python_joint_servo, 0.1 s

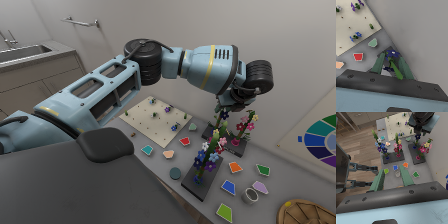R joints 114 43 -60 105 -62 81 -31, 463 -91 329, -8 67 -73, 99 12 0, 42. L joints 127 22 -101 81 -104 92 109, 628 177 170, 27 33 -91, 77 -63 0, 39. Torso joints 398. Base. Head 44 42. Camera 177 58 522, 53 52 -67, 70 -71 0
right.servo_j([1.985, 0.746, -1.052, 1.831, -1.089, 1.405, -0.535])
right.gripper.move(0.042)
left.servo_j([2.210, 0.386, -1.771, 1.409, -1.813, 1.598, 1.902])
left.gripper.move(0.039)
torso.move(0.398)
base.move(0.000, 0.000, 0.000)
head.move(0.774, 0.736)

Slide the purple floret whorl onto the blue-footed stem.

right.servo_j([1.974, 0.749, -1.056, 1.834, -1.093, 1.400, -0.540])
left.servo_j([2.232, 0.376, -1.771, 1.419, -1.789, 1.615, 1.913])
torso.move(0.401)
